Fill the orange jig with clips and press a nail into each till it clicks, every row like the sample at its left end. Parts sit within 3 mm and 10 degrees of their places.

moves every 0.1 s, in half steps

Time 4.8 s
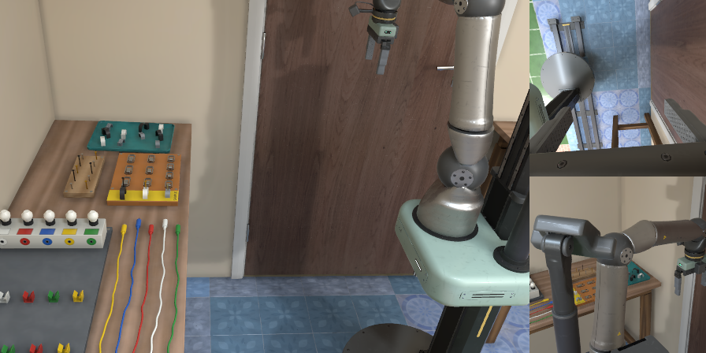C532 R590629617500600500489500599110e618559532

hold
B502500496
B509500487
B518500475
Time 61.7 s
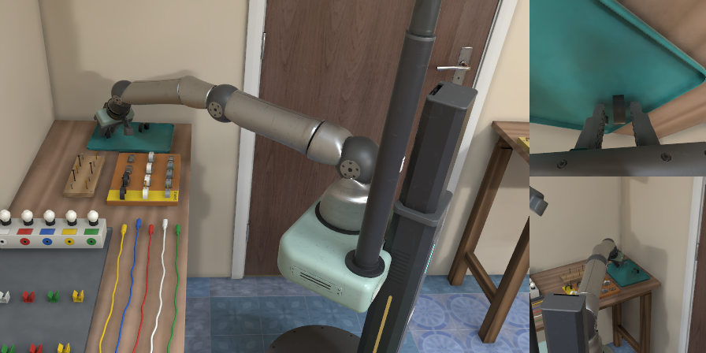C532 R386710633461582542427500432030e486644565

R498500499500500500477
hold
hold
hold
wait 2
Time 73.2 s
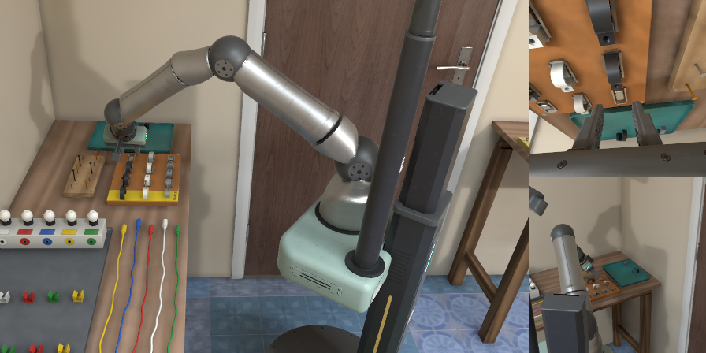C532 R416699590495582557400497495033e489600529

R499496601496514507500
R498500600497514508500
R498500600496514509500
R498498600496516509500
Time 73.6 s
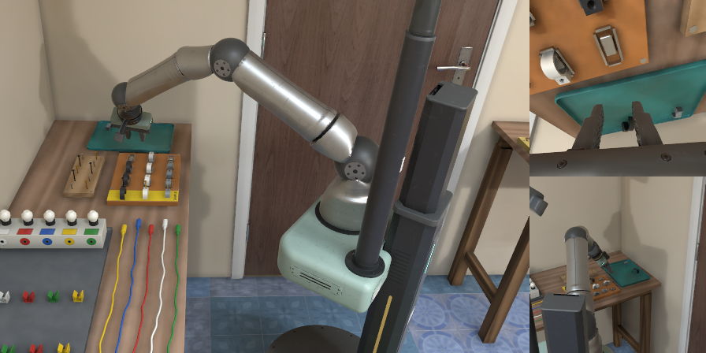C532 R415699612496584555401491507033e489606543

R499498601497516508500
R498500600497514508500
R499500601497514508500
R499500601498514506500
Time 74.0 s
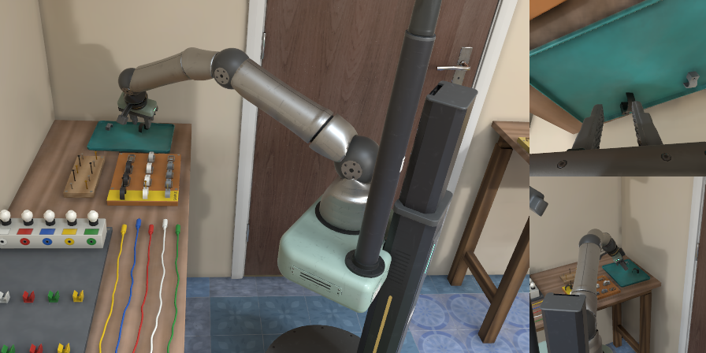C532 R415699635498585553403486519033e489617557

R498504593498514506500
R498514571498510506500
R497520547499506504500
R497514522
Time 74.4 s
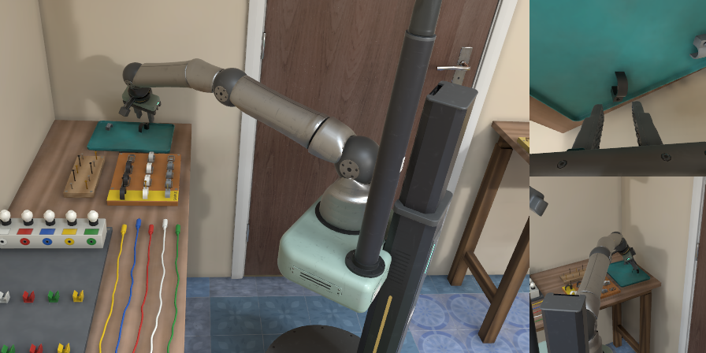C532 R415702648499586552405483526033e489634568

hold
R500498500
hold
R500502500
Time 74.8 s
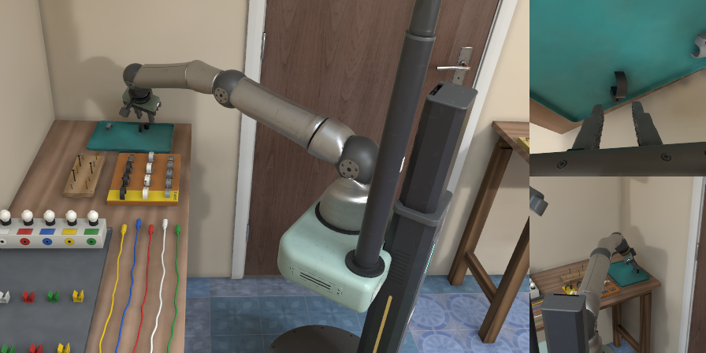C532 R415702648499585552405483526033e489635568

R498516503
R498530506
R499536509
R500530507
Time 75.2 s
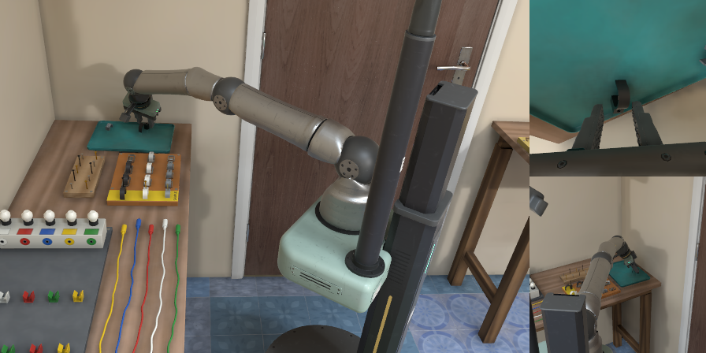C532 R415708650499585552405483526033e489640569

R499520504
hold
hold
R498500499502500501474
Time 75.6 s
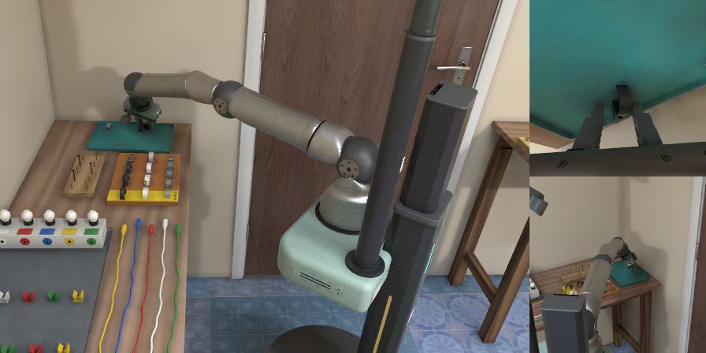C532 R415710650498585552405483526033e489643570

hold
hold
hold
hold
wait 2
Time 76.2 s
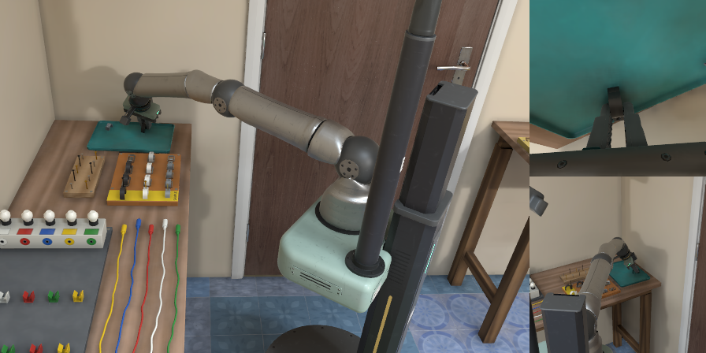C532 R414710650498585553405482525013e489642569

R500484486498498499500
R499470466498494499500
R498468436499488497500
R500482411498482496500
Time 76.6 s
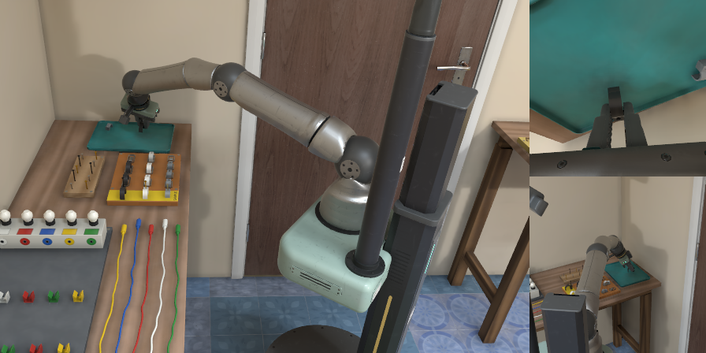C532 R414705640496585552403484519013e489629565

R499488398498480496500
R500490396498480496500
R499492398501480496500
R499490398501480496500e504444437
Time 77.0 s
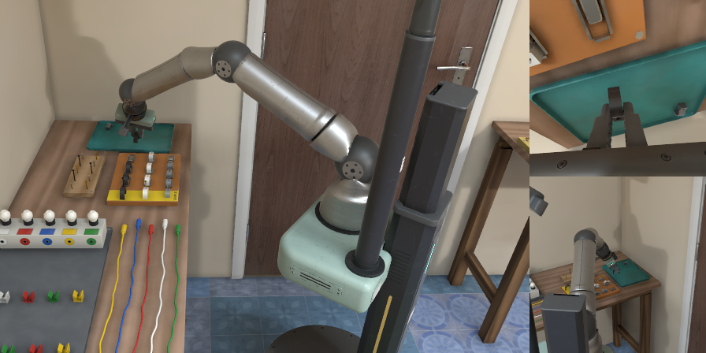C532 R414703617490586551401486503013e490610552

R499490398498480496500e506450441
R499494405498482496500
R501506428499486497500
R499518451501490498500
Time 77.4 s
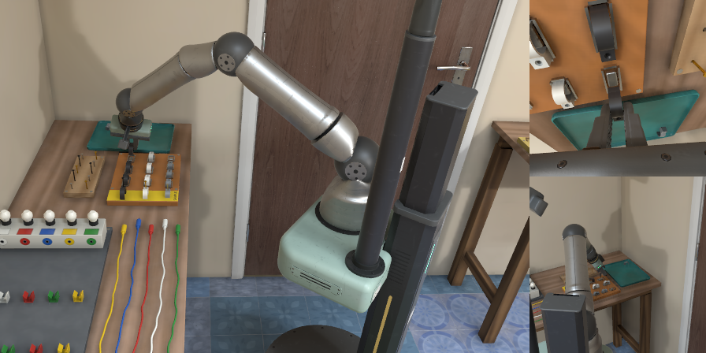C532 R414703598485586549401489491013e491602540

R499514477
hold
hold
R502508501499500497500
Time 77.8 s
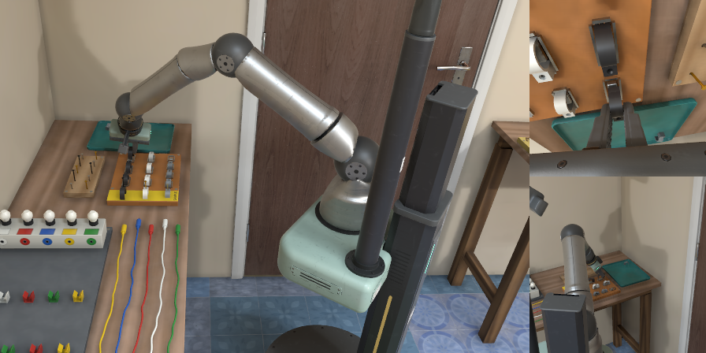C532 R414704597485586549401489490013e490602538

R502514501
R501518503499500497500
R500516500
R500512500
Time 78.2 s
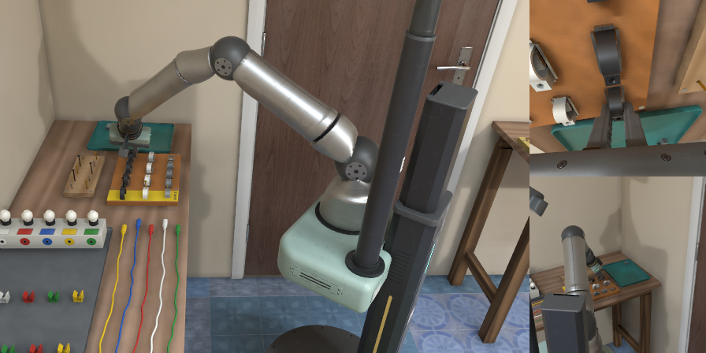C532 R414707597487587548401491490013e489604539

hold
hold
R499504502500500500510
R501500503
hold
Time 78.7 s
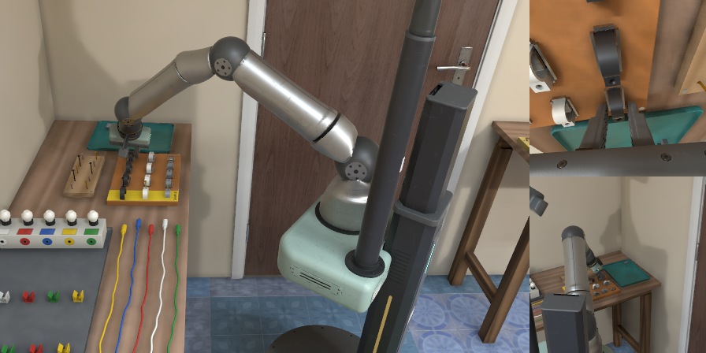C532 R414707597487587548401491490023e489604539

R500492500
R499474502501504503500
R497452505499512509517
R492456512493530524500
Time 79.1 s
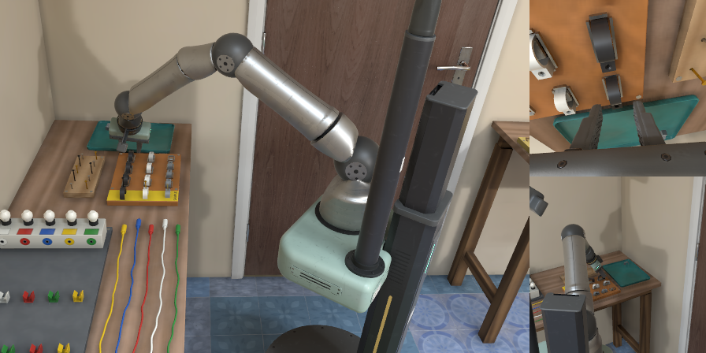C532 R414702597486586549401488494040e491601539

R487472520489550538500
R486488524485558543500
R486496524484558545500
R488500525482558544500
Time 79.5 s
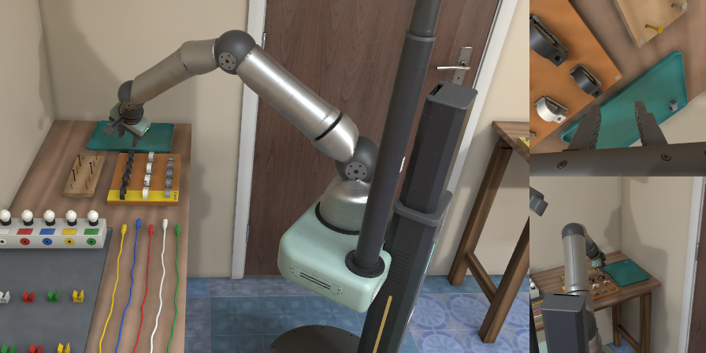C532 R411698602479586547416459535040e492600539

R484502523481558545500
R486502524480558544500
R486502524478556543500
R486502524478556543500
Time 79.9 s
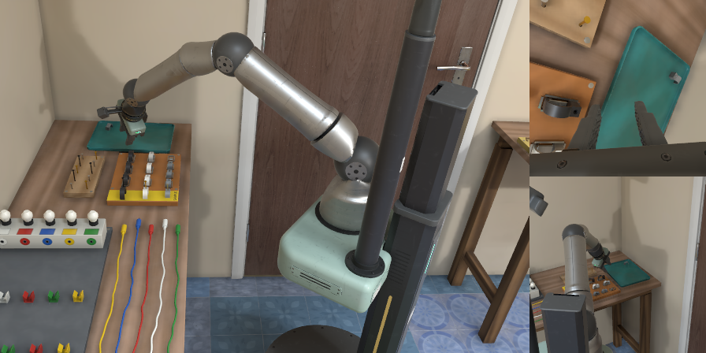C532 R407698608470584545457446572040e491602540

R484502523475556544500
R484502523474556543500
R488504525472556541500
R487504523472554541500
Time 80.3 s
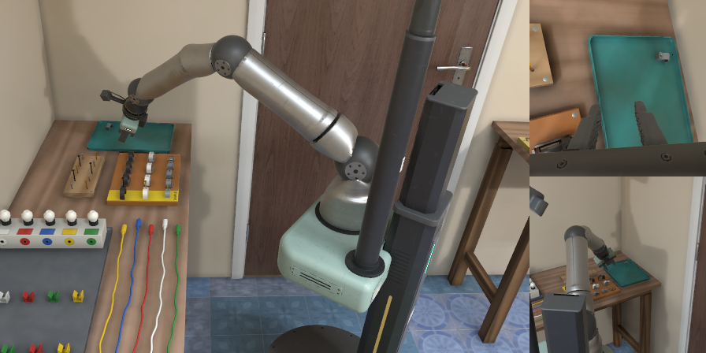C532 R404699613462582543510457590040e490604543

R486502524471554543500
R486502524469554542500
R484502523466552540500
R484502523465552541500
